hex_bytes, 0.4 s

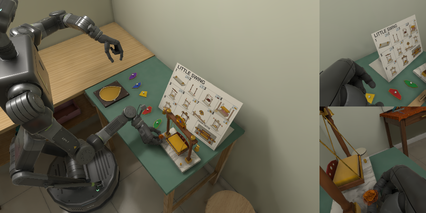R 14 1072 656, 81 58 5, 8 -2 -100, 0, tips 17 35 106, 19 56 108, 7 44 69, -10 41 62, -22 39 56. L -229 796 978, 21 82 -53, -94 1 -35, 16, tips 15 -25 125, 15 -69 125, 6 -43 74, -10 -40 66, -22 -39 59. Base. Camera 1110, 0 77 63, 100 0 0

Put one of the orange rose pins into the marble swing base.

7F1803810800800800FFF800800800800800800800800800800800800800800800800800800800800800D47800800800800800800800800800800800800800800800800800800
